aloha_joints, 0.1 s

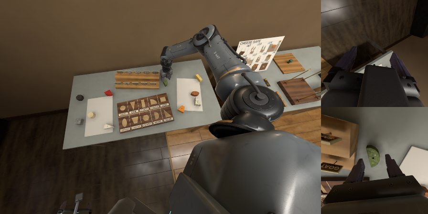R joints 76 59 -125 63 -44 13 -42, 437 -576 62, 0 0 -100, -59 -81 0, 57. L joints -14 -5 19 130 -3 -84 88, 409 373 215, 49 17 -85, 83 22 52, 94. Torso joints 559. Base. Head -60 69. Camera 188 -49 866, 18 -32 -93, -87 -50 0
[-0.246, -0.095, 0.340, 2.277, -0.057, -1.464, 1.544, 1.00, 1.331, 1.034, -2.178, 1.099, -0.775, 0.221, -0.738, 0.61, 0.559, 0.000, 0.000, 0.000, -1.048, 1.198]

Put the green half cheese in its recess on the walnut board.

[-0.246, -0.096, 0.340, 2.278, -0.057, -1.465, 1.542, 1.00, 1.316, 1.026, -2.176, 1.089, -0.765, 0.222, -0.734, 0.61, 0.559, 0.000, 0.000, 0.000, -1.048, 1.198]
